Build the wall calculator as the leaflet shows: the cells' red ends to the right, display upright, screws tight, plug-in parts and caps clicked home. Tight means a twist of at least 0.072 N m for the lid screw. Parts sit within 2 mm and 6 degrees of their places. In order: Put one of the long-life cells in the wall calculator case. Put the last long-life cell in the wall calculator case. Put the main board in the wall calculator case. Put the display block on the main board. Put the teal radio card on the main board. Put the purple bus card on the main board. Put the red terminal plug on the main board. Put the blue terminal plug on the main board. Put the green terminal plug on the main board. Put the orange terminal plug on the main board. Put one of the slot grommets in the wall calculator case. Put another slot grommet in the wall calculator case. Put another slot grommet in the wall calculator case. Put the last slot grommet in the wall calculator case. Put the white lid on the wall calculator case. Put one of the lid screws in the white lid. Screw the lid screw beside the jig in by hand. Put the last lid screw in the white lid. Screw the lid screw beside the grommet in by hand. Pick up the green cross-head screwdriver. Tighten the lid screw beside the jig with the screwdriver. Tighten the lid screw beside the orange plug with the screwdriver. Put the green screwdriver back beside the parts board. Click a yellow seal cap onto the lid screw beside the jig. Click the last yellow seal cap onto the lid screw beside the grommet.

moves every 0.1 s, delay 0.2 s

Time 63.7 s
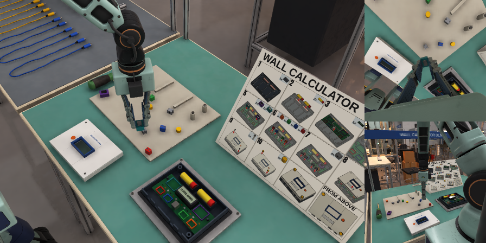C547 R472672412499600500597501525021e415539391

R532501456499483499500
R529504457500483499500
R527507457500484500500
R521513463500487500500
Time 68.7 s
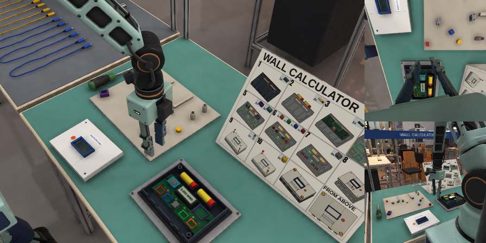C547 R480672396499600500554501584033e426537378

R471500545501484500500
R471500544501485500500
R471500544501485501500
R471501544500485501500
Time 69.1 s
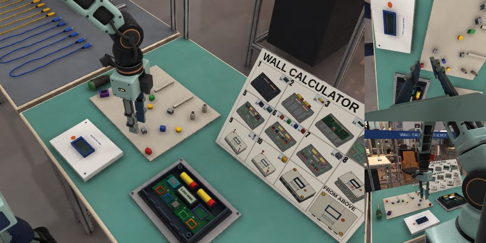C547 R468672415500600500533500595033e419536384

R471501544500485500500
R471500545501484500500
R471500545501484500500
R471500545501485500500
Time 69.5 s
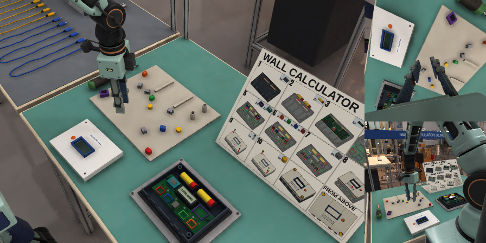C547 R455672435499600499510501599033e413538391

R470501544500485500500
R472501542500485500500
R476505537501487500500
R481508530501490500500
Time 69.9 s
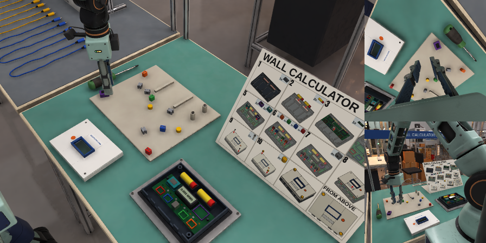C547 R442672454499600499487501599033e409542398

R489509517501494501500
R496509507
R500506501
hold
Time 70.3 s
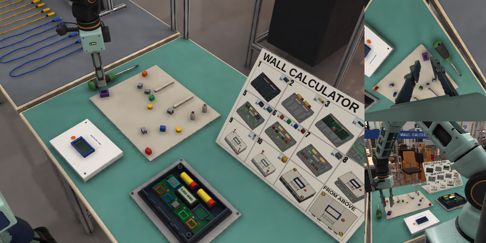C547 R435676465499600499474500597033e406547405

hold
hold
hold
R500508500500500499500
R500516499
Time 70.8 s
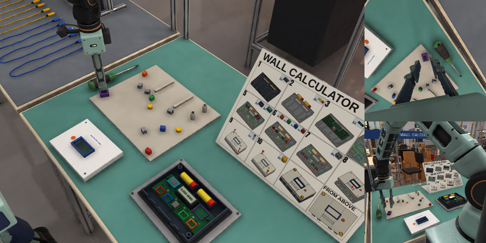C547 R435677465499600500474500597033e407548406

R499522499
R500524500
R500519501
R500511500
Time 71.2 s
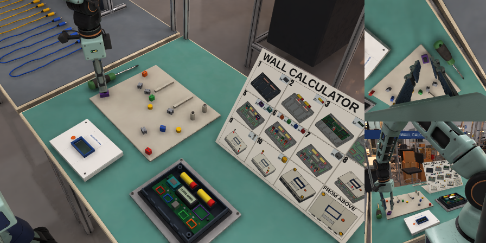C547 R435682465499600500474500597033e407551408

R500505500
hold
R500500500
R500499500500500500478
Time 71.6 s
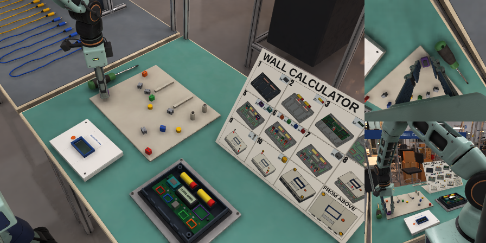C547 R435688465500600500474500597033e408554411

hold
R500500500
hold
hold
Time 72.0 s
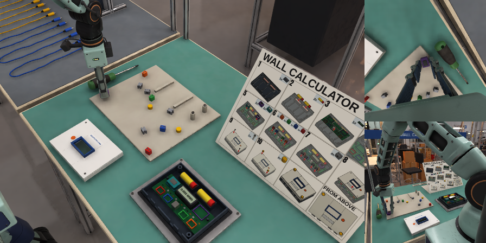C547 R435688465500600500474500597023e408554411

hold
hold
hold
R500493500500501500500
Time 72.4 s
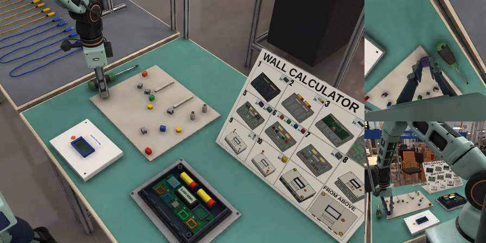C547 R435688465500600500474500597021e408554411

R501484499500502500500
R503471496500505500500
R507462490500509500500
R515462479499511500500
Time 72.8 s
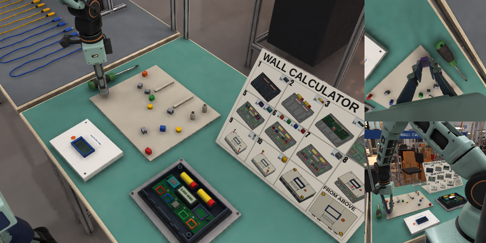C547 R435684464500600500476500597021e408552409

R524470468499512500500
R529484462499512501500
R532493457500512501500
R533499457500512500500
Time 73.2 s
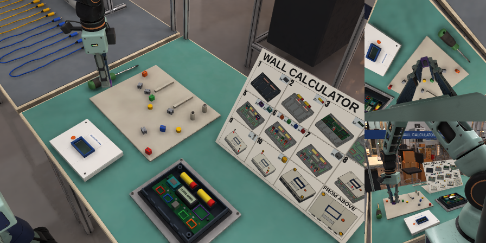C547 R443669454500600500493500600021e407542399

R533500457499512499500
R533500456499512500500
R533500456499512500500
R532500457500512500500
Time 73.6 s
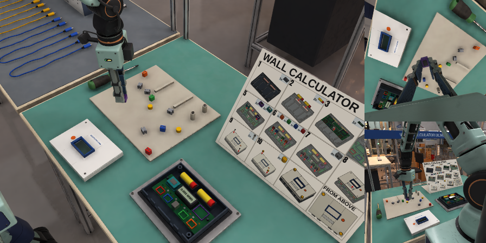C547 R457668435500600500511500599021e412538391

R532500457500512500500
R532500458499512500500
R532500457499512499500
R533500457499512499500
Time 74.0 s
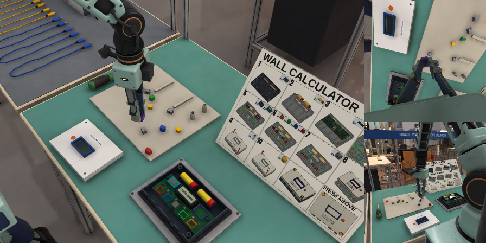C547 R471668417499600501529500596021e418536384

R533500457500512500500
R533500457500513500500
R532500457500512499500
R532500457500512499500
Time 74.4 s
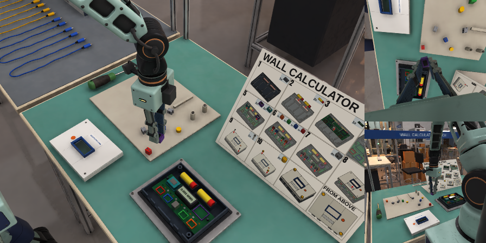C547 R485668398499600500546500589021e425537379

R532500457499512500500
R533500457499512500500
R532502457500512499500
R529508457500512499500
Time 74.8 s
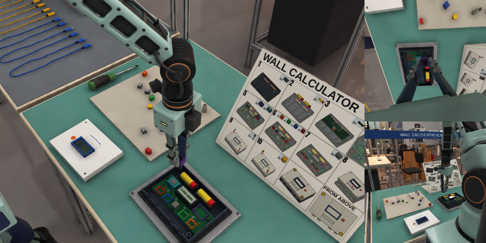C547 R500668379499600500562501579021e433539374

R525514458500511499500
R516522465500508499500
R506525475500505499500
R500521486
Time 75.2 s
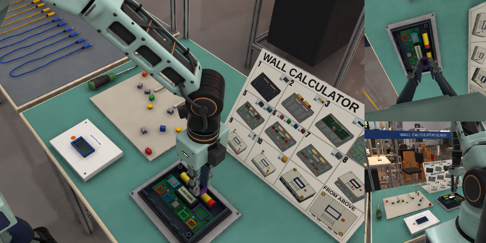C547 R512673361500600500574500567021e444545368

R498513494
R498507498
hold
hold
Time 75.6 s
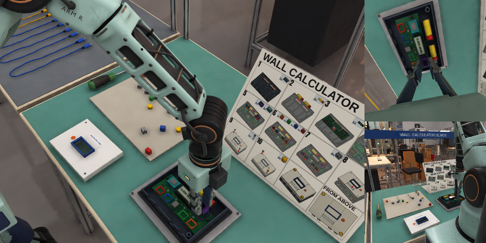C547 R512681355500600501576500565021e449549365

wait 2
R500503499499500501500
R500506498
R500508499
R500507500
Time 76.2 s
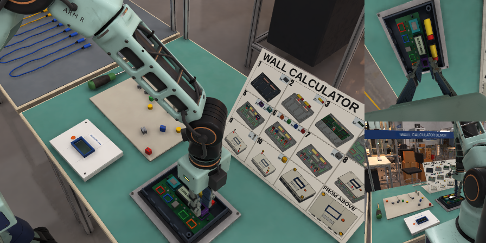C547 R512682355499600500576501565021e450550366

R500505500
R500504500
hold
hold
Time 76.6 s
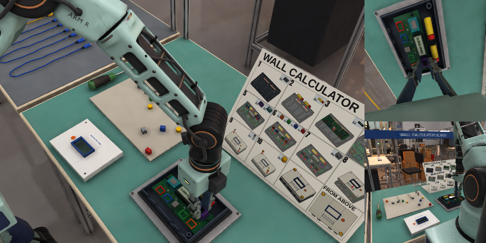C547 R512684355499600500576501565021e451552366

hold
R500500500
R500497500
hold
R500498500
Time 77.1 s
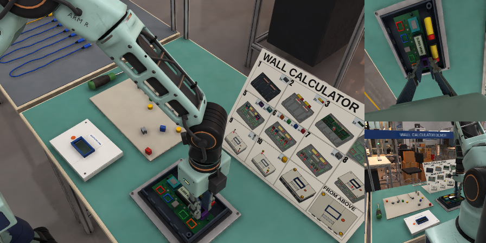C547 R512684355499600500576501565021e451552366

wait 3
R500503500
R500506500
hold
hold
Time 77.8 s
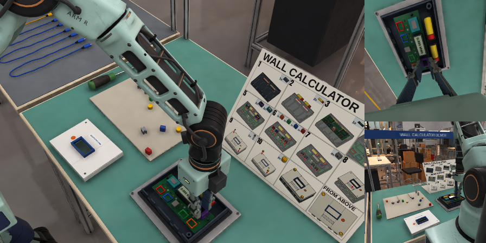C547 R512684355499600499576501565021e451551366

R501502500
R500500500500500501514
R500500500500500500506
hold
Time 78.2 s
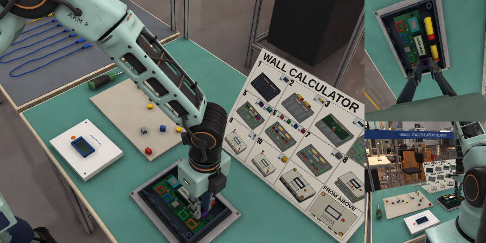C547 R512684355499600500576500565021e451552366

hold
R500498500
R500492500
R499485502500500500496
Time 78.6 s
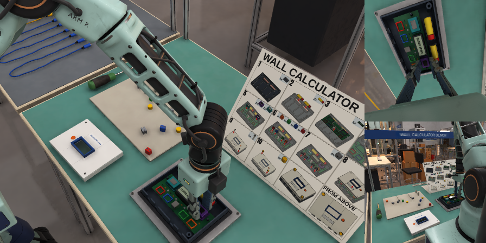C547 R512684355499600500576500565027e451552365

R491481513500498500500
R482481525500497501500
R475488534500496501500
R471495540500495500500
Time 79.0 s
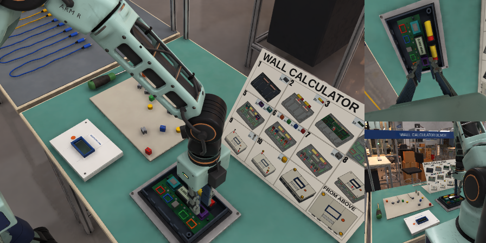C547 R510679357500600500575500566023e447548366

R469499542500495500500
R469499542500495500500
R470500542500495501500
R471500541500495501500
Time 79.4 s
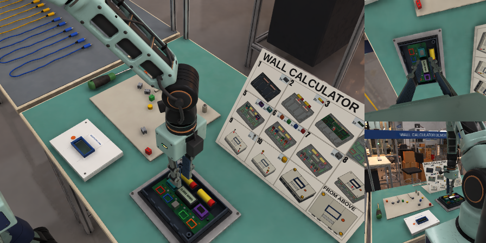C547 R498675373500600500571500571023e437542373

R470500542500495500500
R471500540501496500500
R474502535501496501500
R480503528500497501500
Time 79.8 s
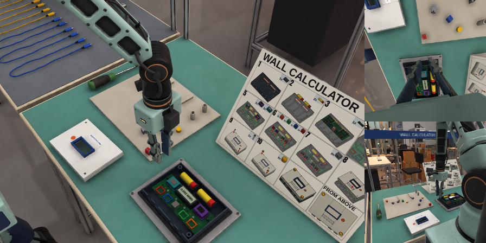C547 R485675391500600499565501576023e428539379

R487505518500498500500
R494507507
R499505501
hold
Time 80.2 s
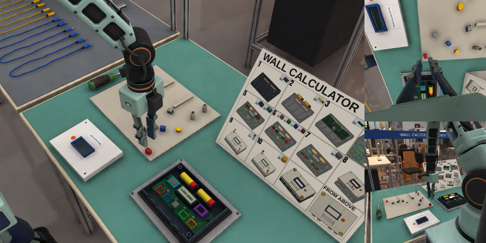C547 R476676404500600499562501579023e423539384

hold
hold
hold
R500507500
R501515500
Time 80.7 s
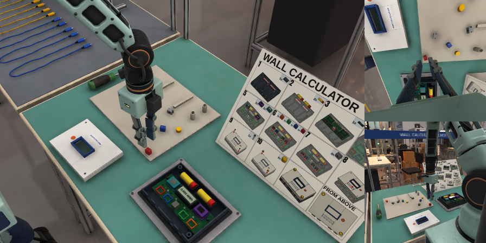C547 R476677404500600500561500579023e424539385

R501521500
R501523500501501500500
R500518500
R500512500
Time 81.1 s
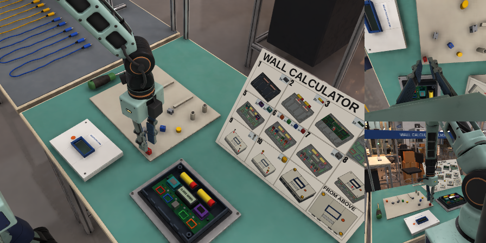C547 R476683404499600500562501579023e427542387

R500505501
hold
hold
R500500499500500500477
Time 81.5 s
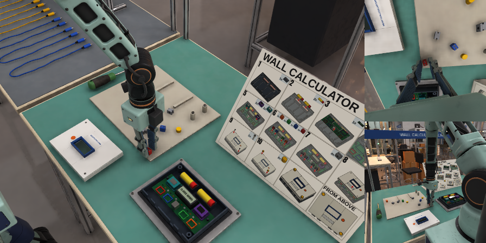C547 R476689404499600501562500578023e431545388

hold
hold
hold
hold
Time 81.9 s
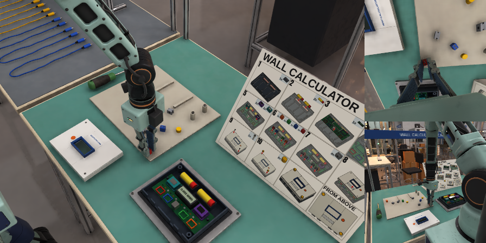C547 R476689404499600501562500578011e431545388

hold
hold
hold
R500493500
R500485499
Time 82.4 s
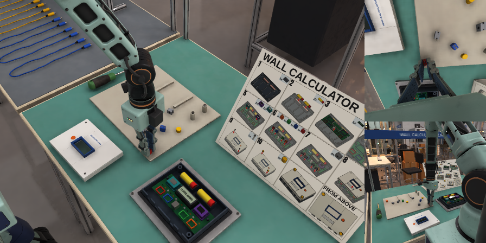C547 R476689404499600501562500578011e431545388

R503475491500503500500
R507469481500505500500
R512474468500507501500
R516485457499508501500
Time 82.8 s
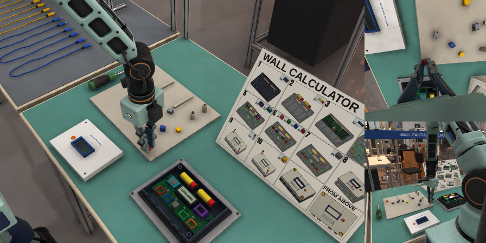C547 R477683402500600501564500577011e427542385

R517495452499507501500
R516502452500507500500
R512509459500506500500
R509513468499504500500
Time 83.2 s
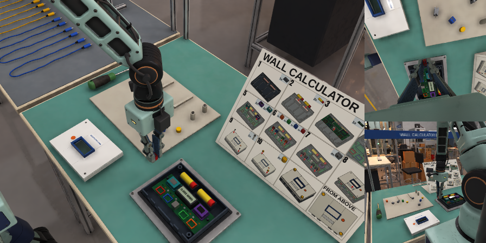C547 R483675385499600501571500570011e428537376

R504512482499502499500
R500510491
R499506496
hold
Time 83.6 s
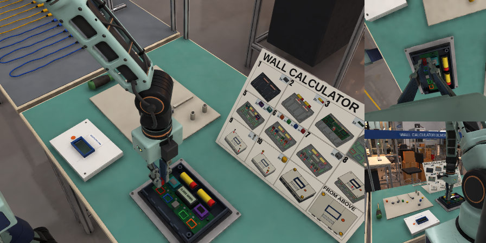C547 R487679372499600501576500565011e434539372

hold
hold
hold
R500504499
R500508498
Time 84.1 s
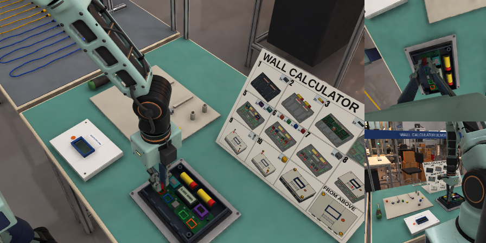C547 R487681371500600501576500565011e435540372

R500509499
R500508499
R500506500
R500505501
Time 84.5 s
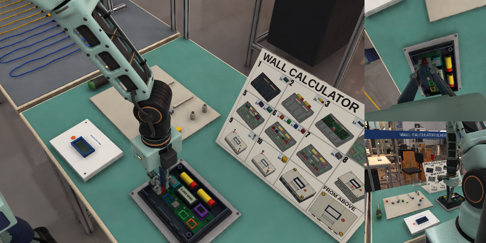C547 R486684370499600500576500565011e437541372

R501504501
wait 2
R500501501
R500497501
hold
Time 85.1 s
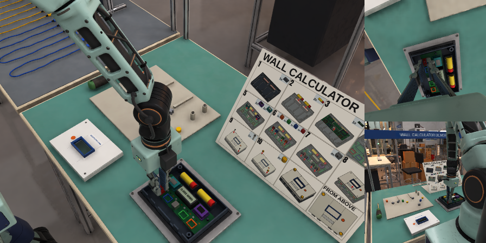C547 R486685370499600500576500565011e438542372

hold
R501499500500500500500
hold
hold
